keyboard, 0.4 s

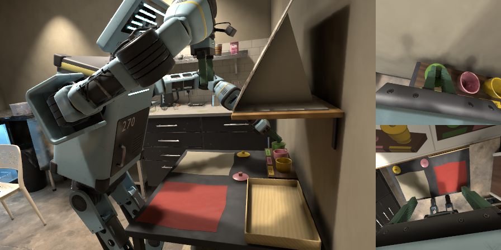R 60 40 742, 0 100 0, -26 0 -96, 110. L 385 351 987, 69 69 -20, -27 -1 -96, 14. Base. Camera 438, -2 24 97, 100 9 0

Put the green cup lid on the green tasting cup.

L> a1 f1 w1 z19
